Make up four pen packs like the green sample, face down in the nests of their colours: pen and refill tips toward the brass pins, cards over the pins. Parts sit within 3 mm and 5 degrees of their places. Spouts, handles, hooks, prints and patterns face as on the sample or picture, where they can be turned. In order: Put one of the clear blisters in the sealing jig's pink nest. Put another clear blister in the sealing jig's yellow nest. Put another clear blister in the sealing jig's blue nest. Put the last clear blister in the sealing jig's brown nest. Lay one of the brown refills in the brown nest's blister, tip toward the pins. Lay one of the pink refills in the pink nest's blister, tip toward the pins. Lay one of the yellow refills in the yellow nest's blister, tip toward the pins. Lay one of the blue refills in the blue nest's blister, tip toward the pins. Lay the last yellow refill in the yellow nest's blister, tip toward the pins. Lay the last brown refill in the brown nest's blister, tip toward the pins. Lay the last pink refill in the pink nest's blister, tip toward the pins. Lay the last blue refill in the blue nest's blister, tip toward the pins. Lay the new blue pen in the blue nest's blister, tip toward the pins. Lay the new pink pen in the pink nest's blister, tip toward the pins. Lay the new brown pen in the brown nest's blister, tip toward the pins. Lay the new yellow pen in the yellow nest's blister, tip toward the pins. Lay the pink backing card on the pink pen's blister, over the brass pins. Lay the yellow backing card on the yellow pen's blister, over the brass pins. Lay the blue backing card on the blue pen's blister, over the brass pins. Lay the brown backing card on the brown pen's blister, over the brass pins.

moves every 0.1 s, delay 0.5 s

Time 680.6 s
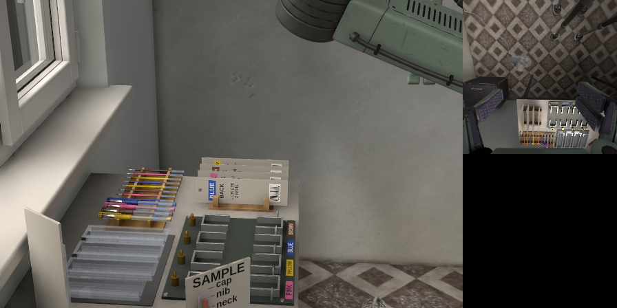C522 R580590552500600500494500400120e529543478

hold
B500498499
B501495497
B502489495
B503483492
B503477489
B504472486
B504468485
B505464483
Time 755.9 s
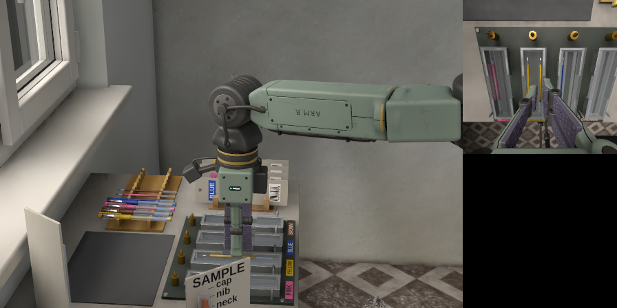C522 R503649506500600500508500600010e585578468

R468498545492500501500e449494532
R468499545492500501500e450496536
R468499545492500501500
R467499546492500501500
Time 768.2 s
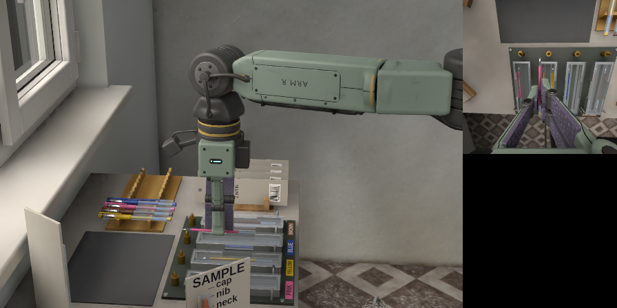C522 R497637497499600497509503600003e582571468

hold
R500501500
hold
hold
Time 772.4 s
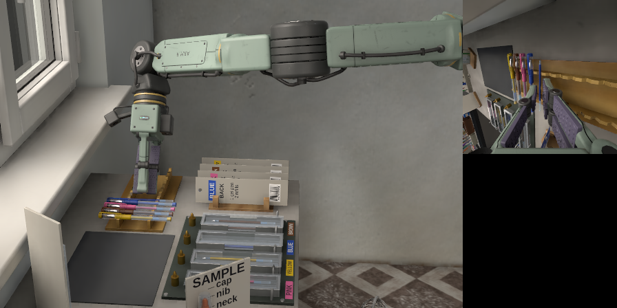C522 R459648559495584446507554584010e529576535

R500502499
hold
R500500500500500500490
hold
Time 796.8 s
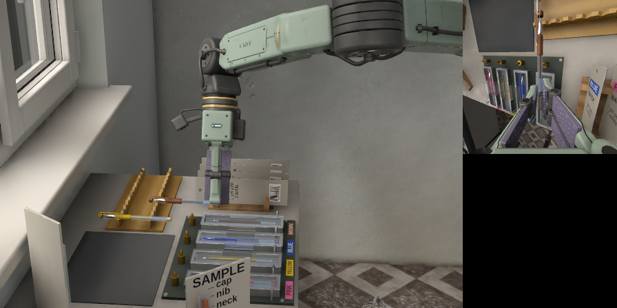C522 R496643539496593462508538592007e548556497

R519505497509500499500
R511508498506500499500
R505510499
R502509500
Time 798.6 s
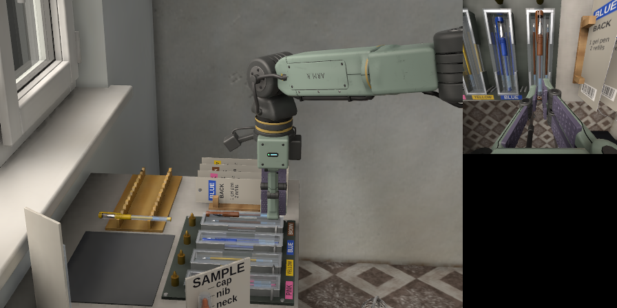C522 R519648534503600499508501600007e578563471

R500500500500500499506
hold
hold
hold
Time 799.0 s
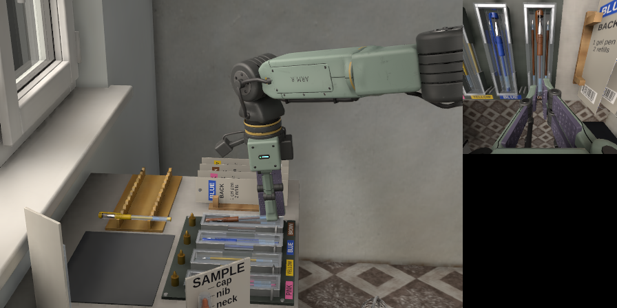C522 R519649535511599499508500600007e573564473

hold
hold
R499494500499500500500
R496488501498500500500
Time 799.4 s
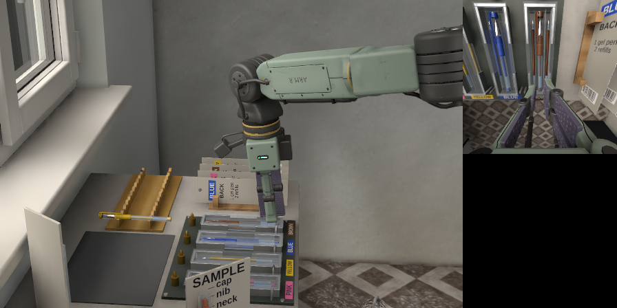C522 R518649535512599499508500600013e573564474

R489487502494500502500
R480491503490501503500
R471496505486501503500
R465499506483501504500
R462500506480501505500
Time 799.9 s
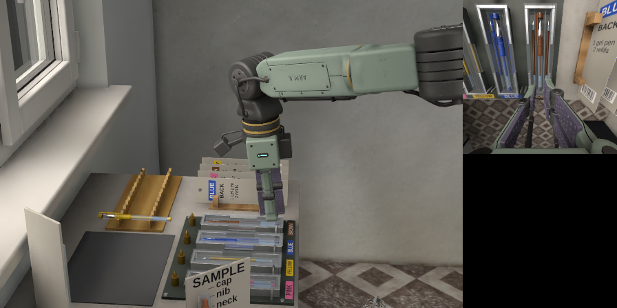C522 R518647535512599498508501600013e573563474

R460499506479501505500
R461499506480501505500
R460499507480502505500
R461500507481502505500
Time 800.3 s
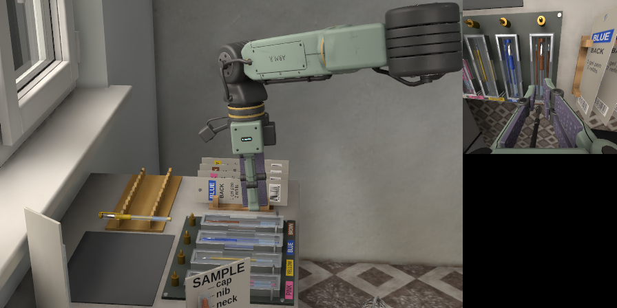C522 R509644536508598483509516598013e564558481

R459502507481502506500
R461505506483502505500
R465508504485501504500
R477509499490501503500
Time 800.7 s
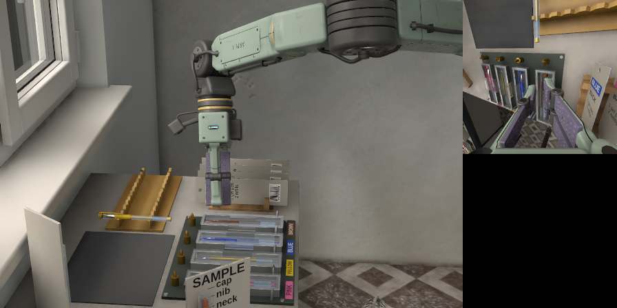C522 R492644539502589455508545589013e546555499

R489509495
R497506495
R499504497
hold
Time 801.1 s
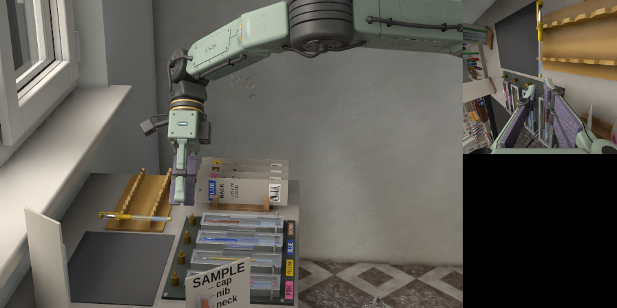C522 R476645542495575434506566575013e535559519

hold
hold
hold
hold
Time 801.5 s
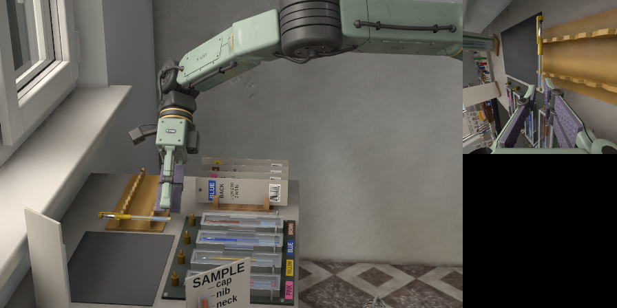C522 R472648541493571430505571571013e532563526

R500503497
R499506495
R499507493
R500506494
R500504496
R500502498
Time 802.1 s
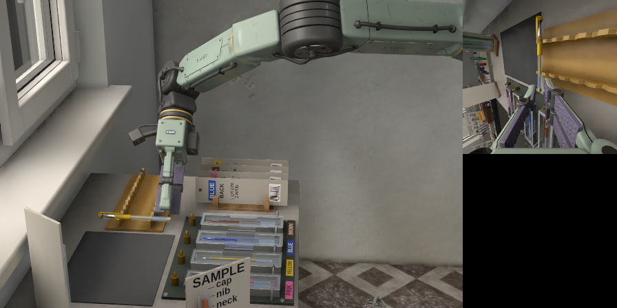C522 R471648540493571430505571571013e532563526

hold
R500500500499500500494
hold
R500500500500500500500
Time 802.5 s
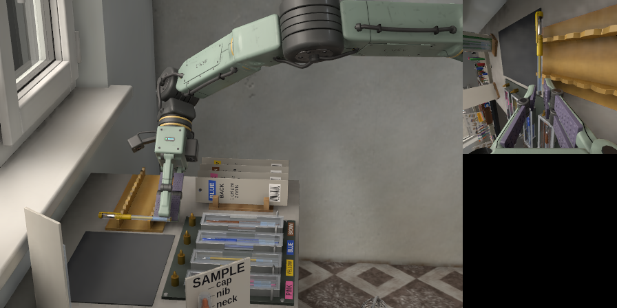C522 R471651538493571430505571571013e532564525

hold
R500500500500500500497
hold
R500499500
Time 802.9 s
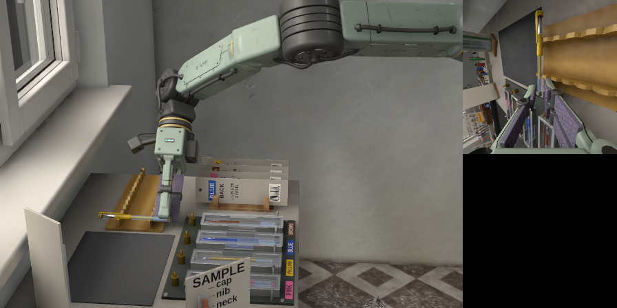C522 R471651538493570429505571570012e532565525

R501495500
R503489500502500500500
R510484494505500499500
R519482486509500499500e518483462
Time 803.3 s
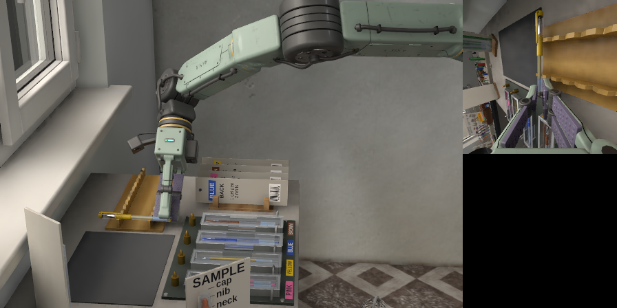C522 R471651538493570429505571570008e532565525

R528487477514500499500e528480448
R534493472517500498500e537482441
R539497469519500498500
R539500471519500498500
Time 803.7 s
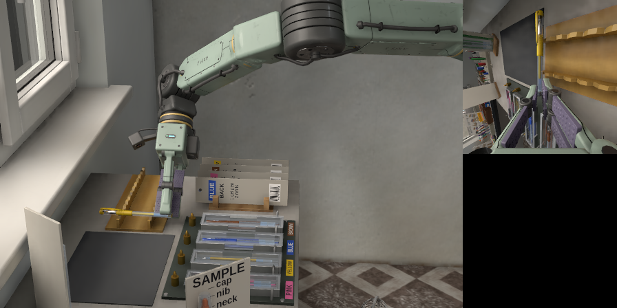C522 R472648538493572431505570572007e532563524

R539501469519499498500
R538501470519499497500
R538501470520500497500
R537500472519500498500
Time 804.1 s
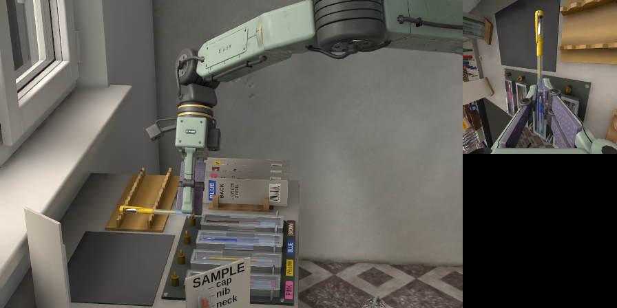C522 R484643528494584446507554584007e543555504

R535500472517500498500
R530501476515500498500
R524504482512500498500
R516506488508500499500
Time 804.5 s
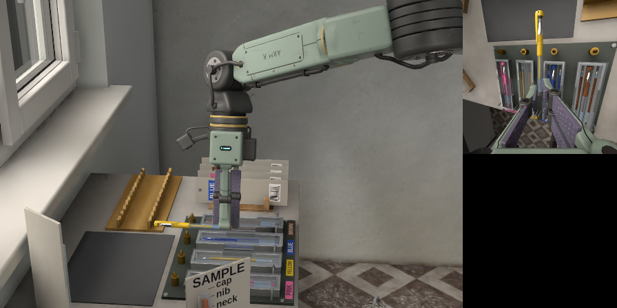C522 R500643515497596471508529595007e565552482

R508509494
R502510498
R500507500
R500503500
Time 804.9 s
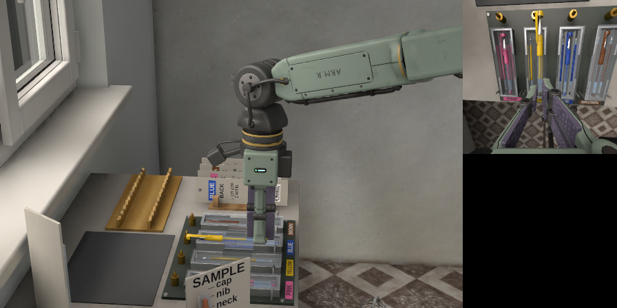C522 R514644504499600495509505599007e588555468

hold
hold
hold
R500500499501500500500
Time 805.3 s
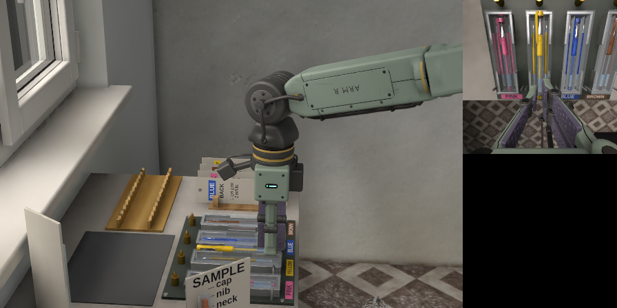C522 R517647502500600500509500600007e595558466

hold
R500500500
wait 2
R499501500499500496500
R498502501499499493500
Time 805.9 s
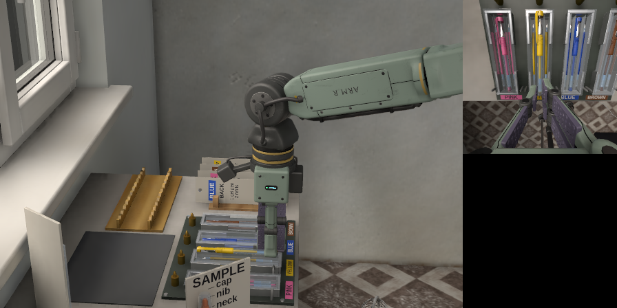C522 R517647502500600500509500600007e595559465

R497503501499499493500
R498502501499500494500
R499501500500500495500
R499501500500500497500
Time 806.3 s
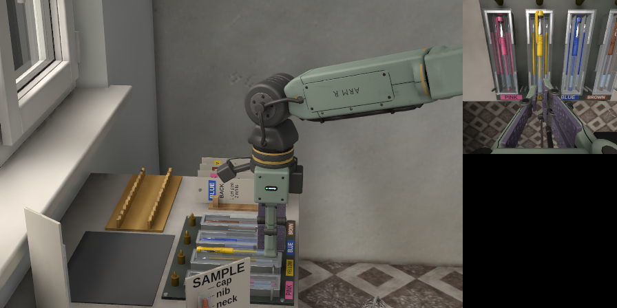C522 R517647502500600500509500600007e595559465

hold
R500501500500500500506
R500501499500500500500
hold
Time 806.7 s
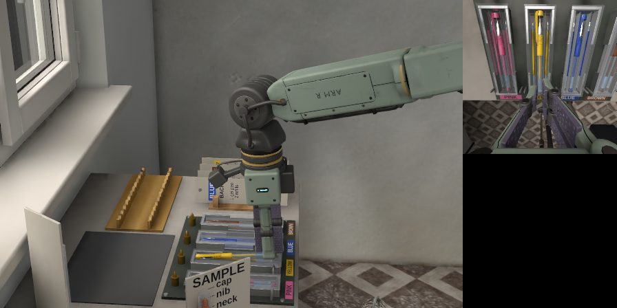C522 R516648502509600499508501600007e588559467

R500500500
hold
hold
hold
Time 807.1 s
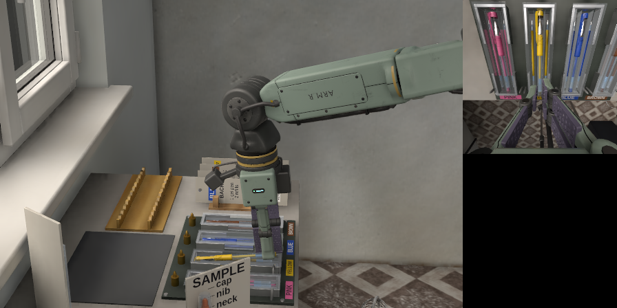C522 R516649502512599499508500600008e587559468

R500493500
R500486501
R499475504499500500500
R498468511498500501500
R496472525497500502500
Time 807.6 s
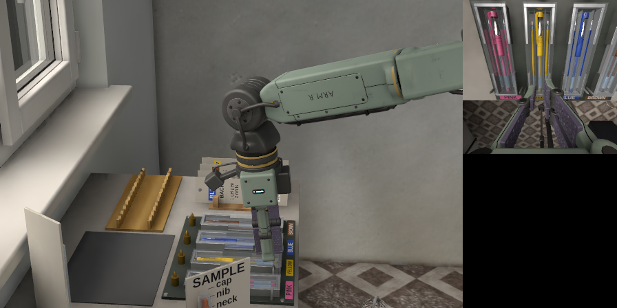C522 R516649502512599499508500600013e587559468

R494482538495501502500
R493493548494501502500
R492498552493500503500
R492500553493500504500e461496523
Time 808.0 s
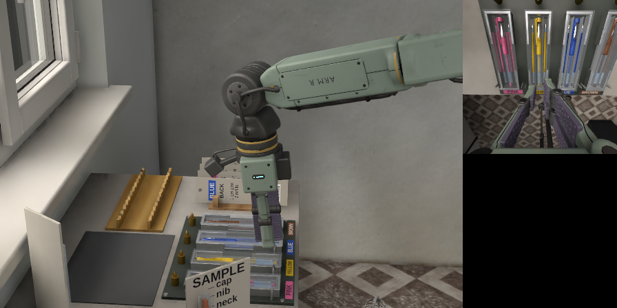C522 R515641503512599498508501600013e587556468

R492500555493501504500
R492501553493501503500
R492500555493501503500
R492500553493500504500
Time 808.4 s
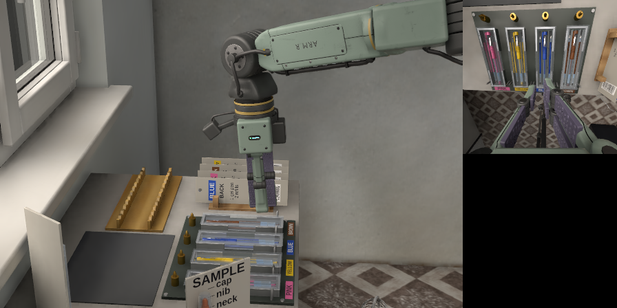C522 R513635520509599490509509599013e580549473

R492500553494500504500
R493501546494501503500
R494502537495501502500
R496505523
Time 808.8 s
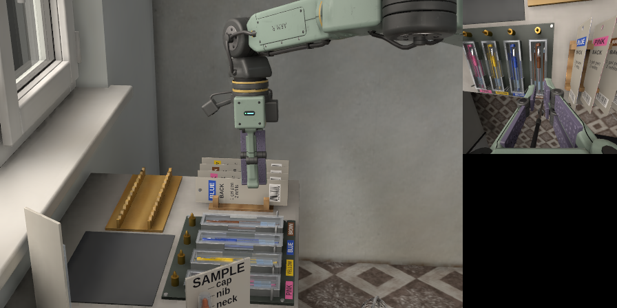C522 R510635542503598479509520598013e562547485

R499508510499500501500
R500506503
hold
hold
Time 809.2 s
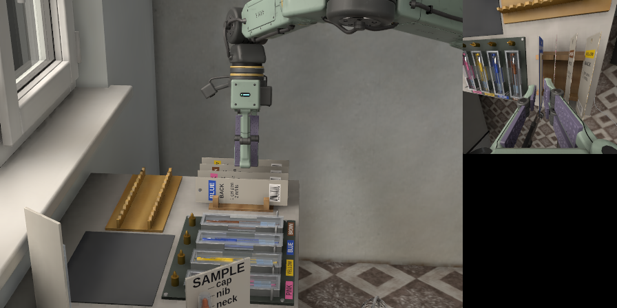C522 R507635563498595470509530595013e547546503

hold
hold
hold
hold
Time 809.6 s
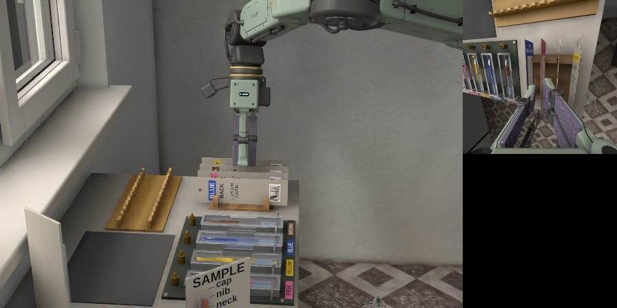C522 R506637568497595468508532594013e542548510

R499501499503500500500
R499502498506500500500
R499503497509500499500
R500504497510500499500
R500506498510500499500
R499507498509500499500
R499506499506500500500
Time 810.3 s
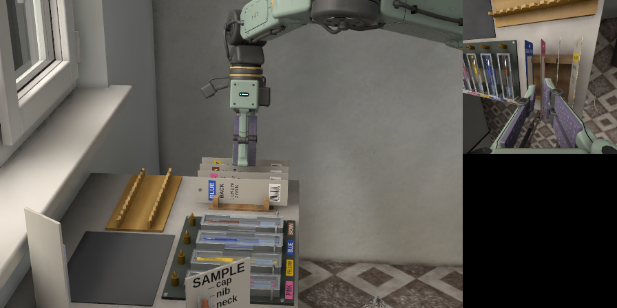C522 R506638568497595470508530595013e542548509

R500505500504500500500
R501503501
R500502500
hold
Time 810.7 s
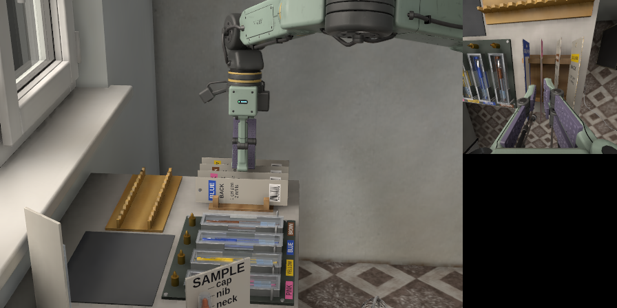C522 R506639566499598483508517598013e546551501

R500500500500500500486
hold
hold
hold
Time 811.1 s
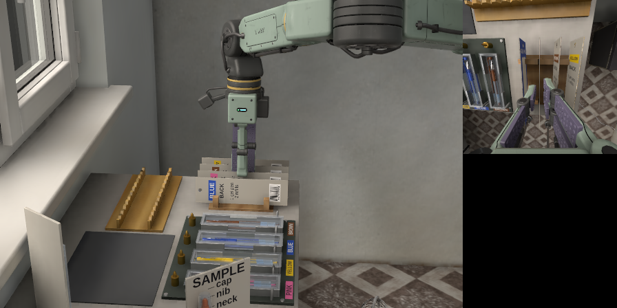C522 R506641566499599489509511599013e548554497

hold
hold
hold
hold
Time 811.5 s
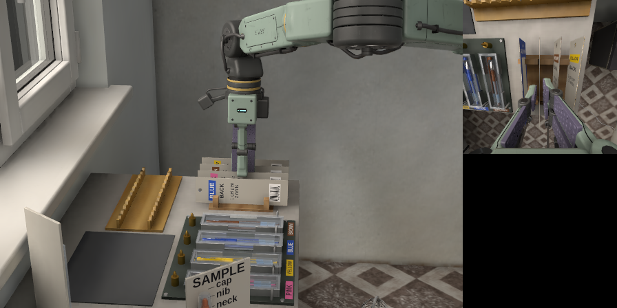C522 R506642566499599489509511599008e548554497

R500497500
R500490501
R500479502
R500469503
